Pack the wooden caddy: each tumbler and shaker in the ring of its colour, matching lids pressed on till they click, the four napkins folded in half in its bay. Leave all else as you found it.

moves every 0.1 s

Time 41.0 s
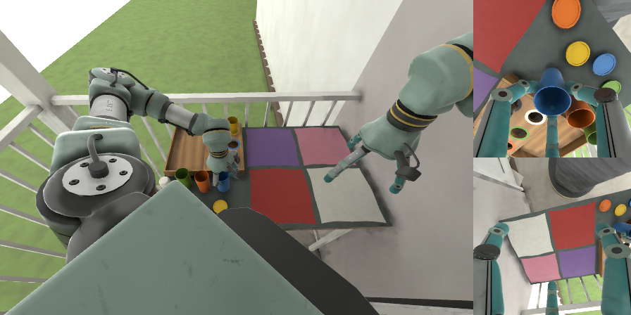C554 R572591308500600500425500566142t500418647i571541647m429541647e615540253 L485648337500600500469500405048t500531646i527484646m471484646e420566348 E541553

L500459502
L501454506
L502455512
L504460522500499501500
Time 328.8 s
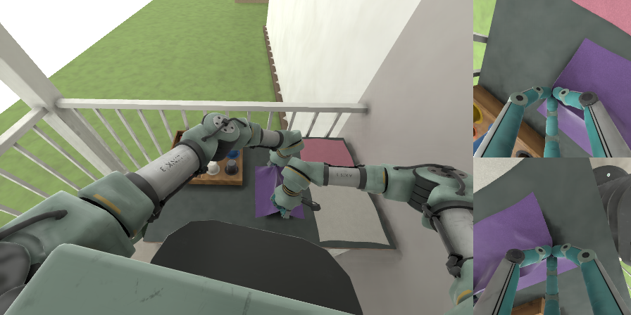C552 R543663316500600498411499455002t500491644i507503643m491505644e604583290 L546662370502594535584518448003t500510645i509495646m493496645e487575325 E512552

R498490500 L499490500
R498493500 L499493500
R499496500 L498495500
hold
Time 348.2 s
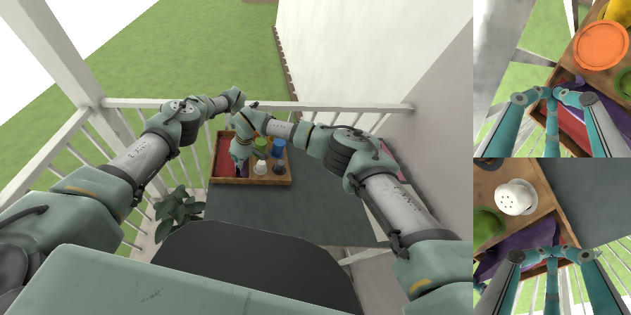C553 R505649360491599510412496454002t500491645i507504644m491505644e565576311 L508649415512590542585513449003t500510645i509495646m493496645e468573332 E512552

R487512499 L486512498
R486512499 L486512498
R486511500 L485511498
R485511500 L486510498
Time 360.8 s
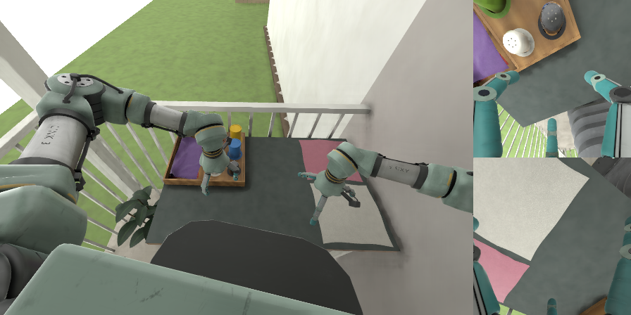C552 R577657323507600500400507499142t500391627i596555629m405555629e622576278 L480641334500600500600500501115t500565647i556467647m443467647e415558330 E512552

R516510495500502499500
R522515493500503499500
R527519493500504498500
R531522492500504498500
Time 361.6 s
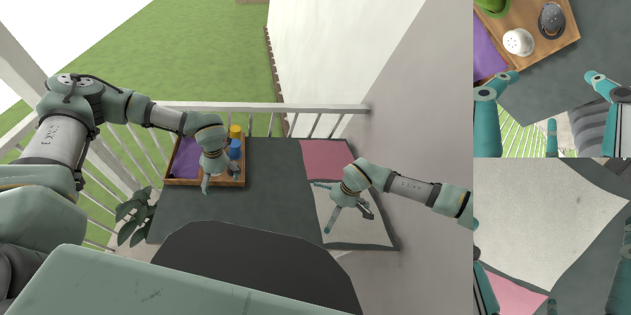C552 R595671318510600499401510506142t500391627i596555629m405555629e627581269 L480641334500600500600500501115t500565647i556467647m443467647e415558330 E512552

R515523496
R510517497
R506511498
R503506498
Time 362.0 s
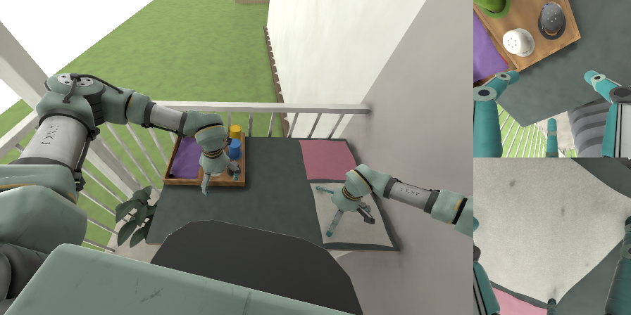C552 R599676318510600499401510507142t500391627i596555629m405555629e627584267 L480641334500600500600500501115t500565647i556467647m443467647e415558330 E512552

hold
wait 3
R499501499
R500503499
R500505500
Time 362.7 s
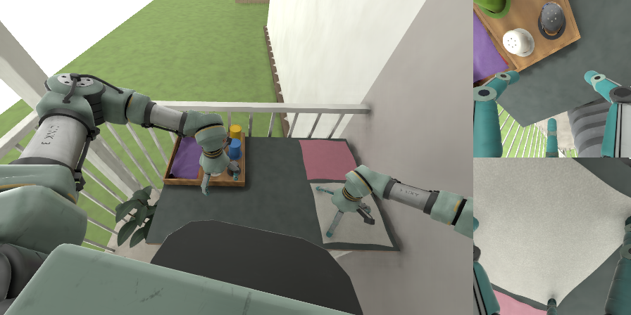C552 R599677317510599499401510507142t500391627i596555629m405555629e626585266 L480641334500600500600500501115t500565647i556467647m443467647e415558330 E512552

R500506500
R499506499
R499506499
R499506498500500499500i499500500
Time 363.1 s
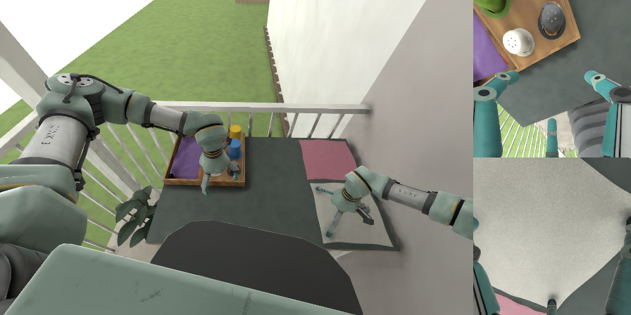C552 R599678318509600499401509507142t500391627i597555628m404555629e626586267 L480641334500600500600500501115t500565647i556467647m443467647e415558330 E512552

R499505498
R499504498m501500500
Ri498499501
hold
R498504499i498500501
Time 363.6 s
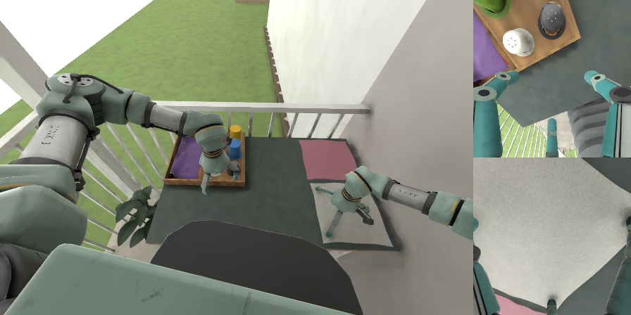C552 R599678318509600499401509507142t500391627i596554628m404554628e626586267 L480641334500600500600500501115t500565647i556467647m443467647e415558330 E512552

R497504499
R496504500
R494504500m501502500
R492504501i497502501
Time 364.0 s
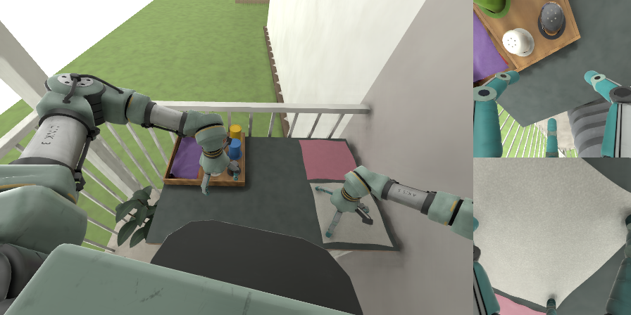C552 R598678318509600499401509507142t500391627i597553628m404553629e626586267 L481641334500600500600500501115t500565647i556467647m443467647e415558330 E512552

R490504501i497503500m501503499
R489504502i496505500m502503500
R488504502
R488504501i498506499m501504499
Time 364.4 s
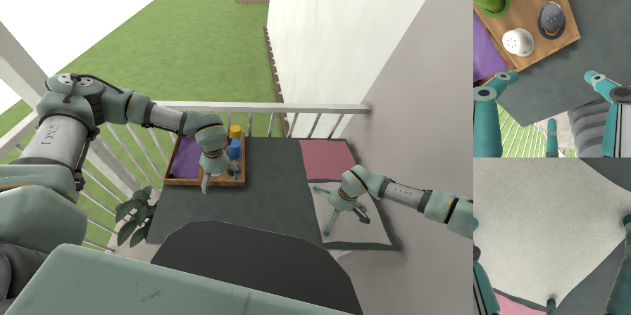C552 R596678319509600499401509507142t500391627i595552630m404553629e625586268 L480641334500600500600500501115t500565647i556467647m443467647e415558330 E512552

R488504501m501505499
R488504501i498507498
R488504501i498506498m501504499
R488503501
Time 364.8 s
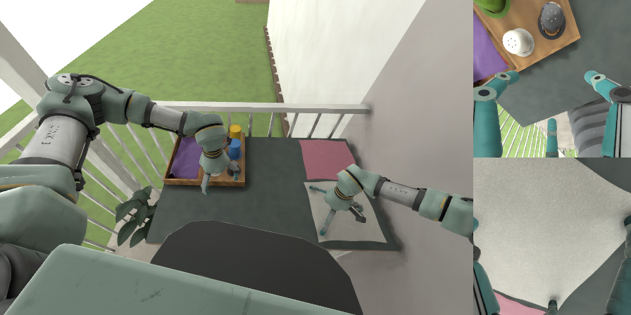C552 R593678319509600499401509506142t500391627i595554629m404557627e623587270 L480641334500600500600500501115t500565647i556467647m443467647e415558330 E512552

R489504502i499507498m502501501
R489504502m502500501
R489504502
R489504501i499502499m501500500
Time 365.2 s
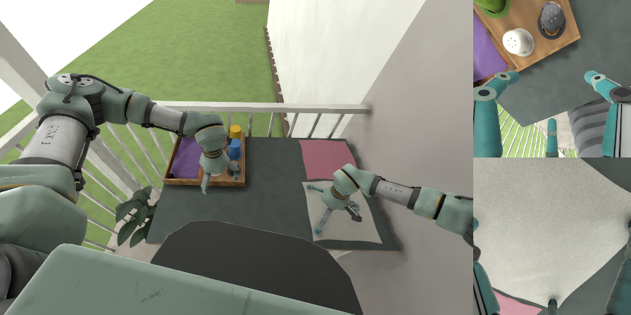C552 R590679320509600499401509507142t500391627i595559627m405556629e622588271 L480641334500600500600500501115t500565647i556467647m443467647e415558330 E512552

R489504501
R488504501i499500501
R488504501m499503498
R489505501
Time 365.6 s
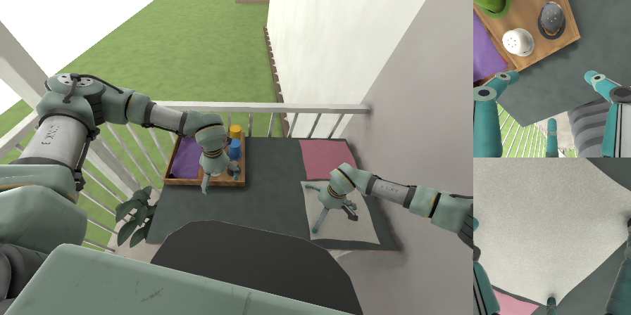C552 R587678321509600500401509507142t500391627i596558627m406553630e621588273 L480641334500600500600500501115t500565647i556467647m443467647e415558330 E512552

R490504500i499500501m498505497
R491504500i497499502
Rm499505497
R495504500i497499502
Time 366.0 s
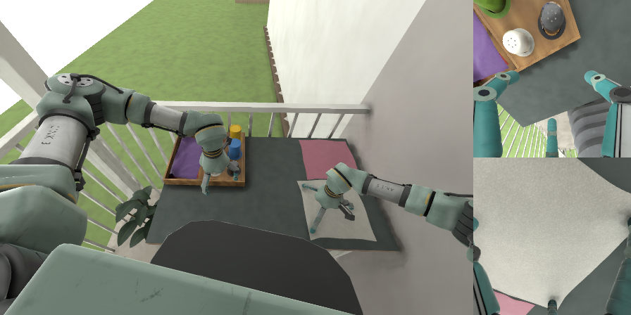C552 R585679321509600499401509507142t500391627i596555628m404556628e620589274 L480641334500600500600500501115t500565647i556467647m443467647e415558330 E512552

R496504500i497501501
Rm500502499
Rm500502499
Ri497503501
hold
Ri496503501m501502500
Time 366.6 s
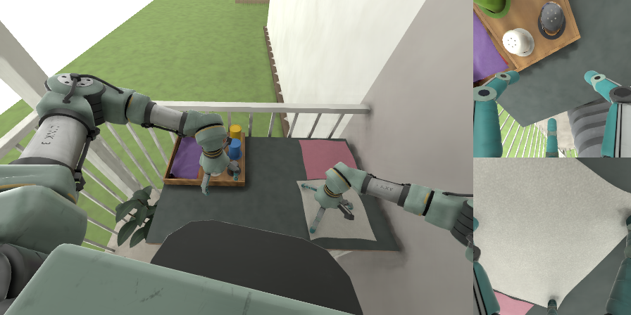C552 R584679322509600499401509507142t500391627i597554628m404556628e620589274 L480641334500600500600500501115t500565647i556467647m443467647e415558330 E512552

Ri496503501
hold
Rm501501500
R496503500
R495503500i496504501m502501501
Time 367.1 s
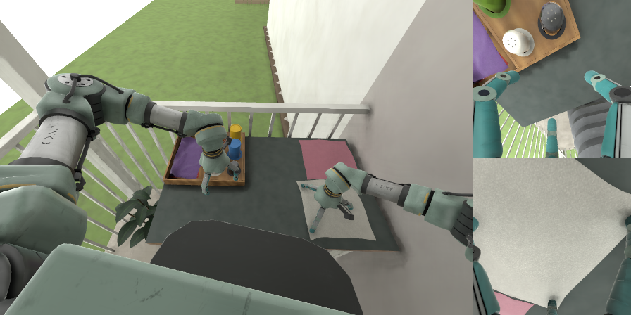C552 R584679322509600499401509507142t500391627i596554629m404555628e619589274 L480641334500600500600500501115t500565647i556467647m443467647e415558330 E512552

R493504499
R491504499i496504500m502501500
R489504499
R487504498i497505500
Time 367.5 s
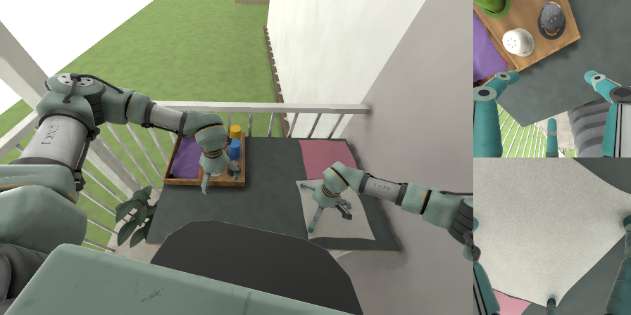C552 R582678322509600499401509506142t500391627i594553630m405553630e619589275 L480641334500600500600500501115t500565647i556467647m443467647e415558330 E512552

R487505498
R487505497i498506498m500505498
R487505497i498505499m499506497
R487505497i499504499m499506497
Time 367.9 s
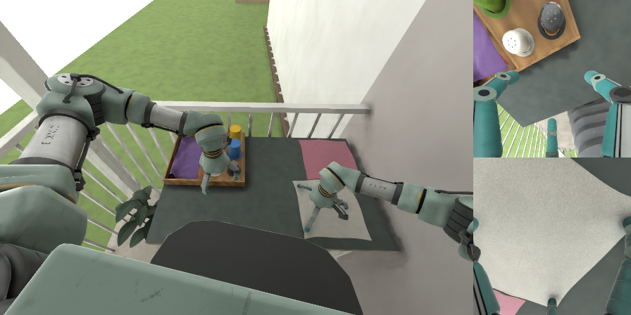C552 R579678322509600499401509506142t500391627i593555630m405555629e618590276 L480641334500600500600500501115t500565647i556467647m443467647e415558330 E512552

R487505498
R487504497i500504498m499504498
R487504497i500504498
R487504498m500503498
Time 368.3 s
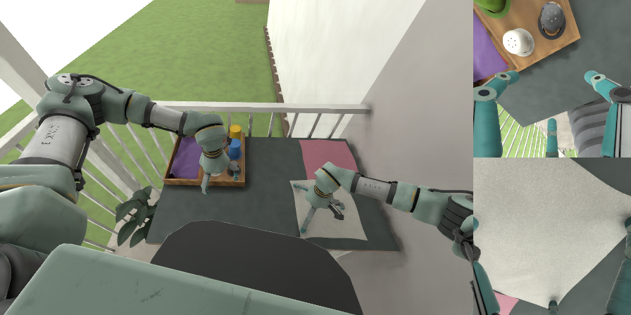C552 R575678321509600498401509506142t500391627i594556629m403558627e616590277 L480641334500600500600500501115t500565647i556467647m443467647e415558330 E512552

R488504498m501500500
R488504498
R488504497i501503498m500501500
R487505497m500501499
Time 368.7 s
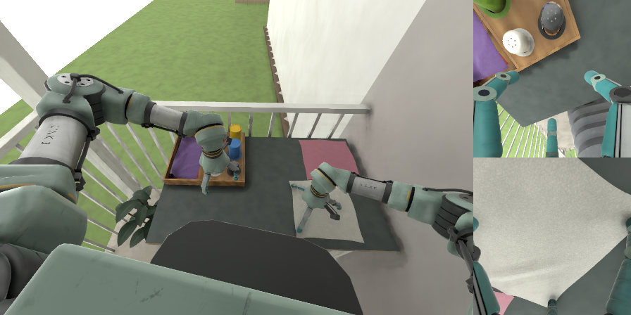C552 R572678321509600499401509507142t500391627i595557628m404556628e614591279 L480641334500600500600500501115t500565647i556467647m443467647e415558330 E512552

R487505497i501502498
R488504498
R488504497
R488505497i500503499
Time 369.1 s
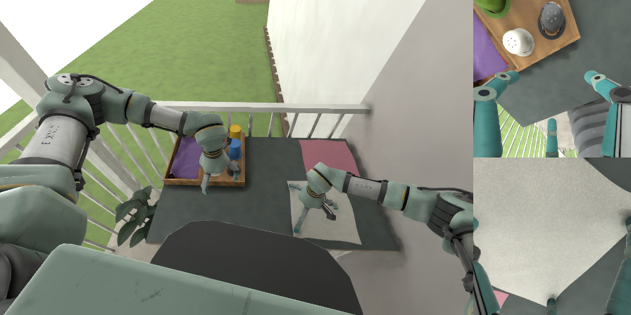C552 R569678321509600499401509507142t500391627i596555629m405553629e613592280 L480641334500600500600500501115t500565647i556467647m443467647e415558330 E512552

R487505497m500504498
R488505498500501498500m500505498
R488504497499502498500
R489504498499502498500i498502500m499505497
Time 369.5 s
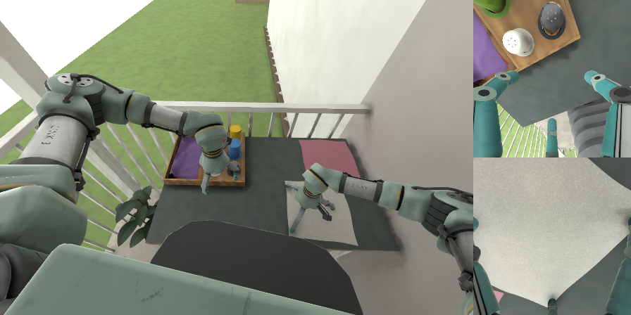C552 R566679321509600500401509509142t500391627i597557627m405555629e611593281 L480641334500600500600500501115t500565647i556467647m443467647e415558330 E512552

R489504499499502498500
R490504500499502498500i498500501
R490504501500503498500m499503498
R490504501500503498500i498502500
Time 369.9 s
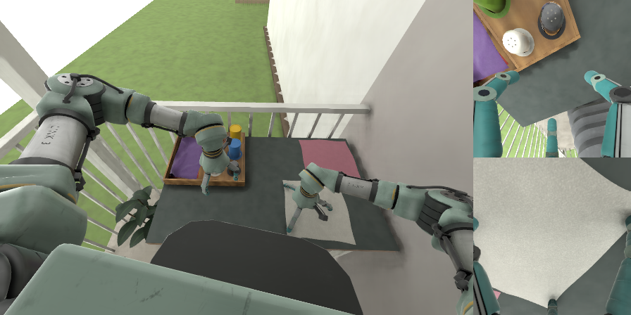C552 R563679322509600499401509511142t500391627i596554629m404556628e610594282 L480641334500600500600500501115t500565647i556467647m443467647e415558330 E512552

R490504502500504498500
R490504502500504498500i498504500
R491504502500505498500i498505499m500501499
R491504502500505498500
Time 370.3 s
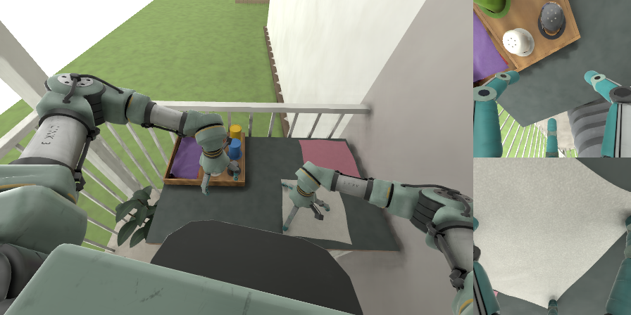C552 R561679322509600499402509515142t500391627i596555629m405556628e608595283 L480641334500600500600500501115t500565647i556467647m443467647e415558330 E512552

R491504501500505498500i498504499m499500499
R491505501500504498500i498504499
R491505502500504498500
R490505502500504498500
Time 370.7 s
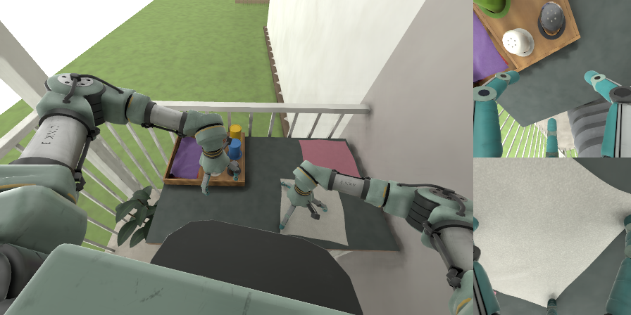C552 R558679323508600498402508519142t500391627i595553629m405555629e606595284 L480641334500600500600500501115t500565647i556467647m443467647e415558330 E512552

R490504502500504497500i498507498
R490504502500504497500
R489504503i499507497
R489504502m499503498
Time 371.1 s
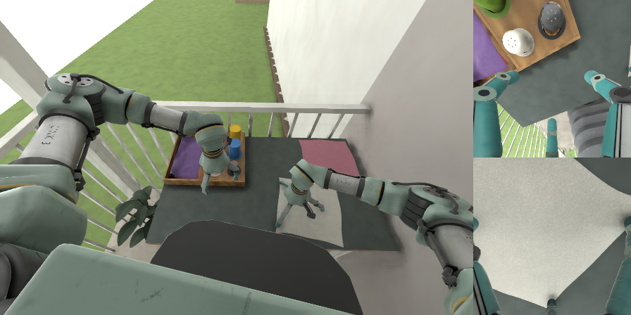C552 R556679324508600498403508522142t500391627i594555629m404554629e604596285 L480641334500600500600500501115t500565647i556467647m443467647e415558330 E512552

R489504502i500506497
R489504502
R488504502501502498500i501506497
R488504501i501506497
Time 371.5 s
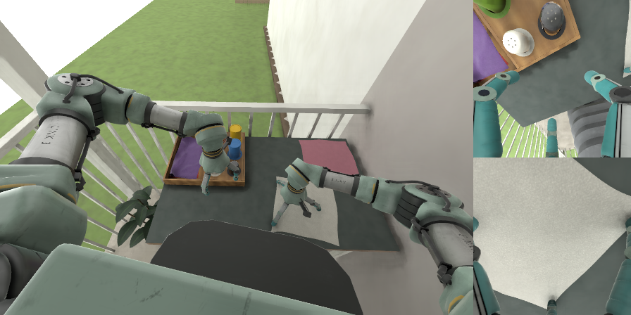C552 R553679325508600497403508523142t500391627i595558628m403555628e601597287 L480641334500600500600500501115t500565647i556467647m443467647e415558330 E512552

R488504501i501504497m501502499
R489503501
R488503501i500499500m501502499
R488504501
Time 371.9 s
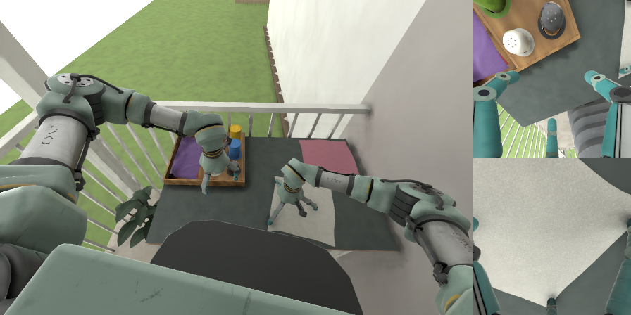C552 R550679325508600498403508524142t500391627i595557628m405553629e599597288 L480641334500600500600500501115t500565647i556467647m443467647e415558330 E512552

R488505501m499505498
R488505500m499506497
R488505501i500503499
R488504500
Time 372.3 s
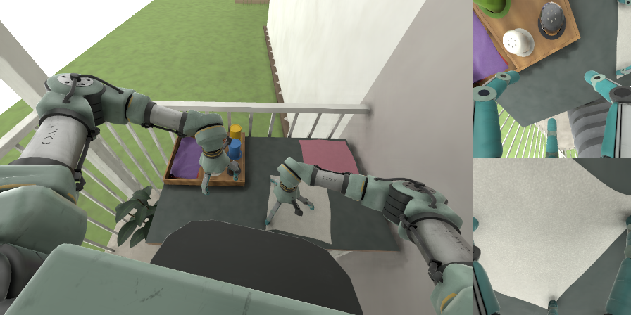C552 R546679326508600498403508524142t500391627i597555628m404557627e597598290 L480641334500600500600500501115t500565647i556467647m443467647e415558330 E512552

R488504501
R488504500m500501500
R488504501i498502501
R489504500i497501501m501501500
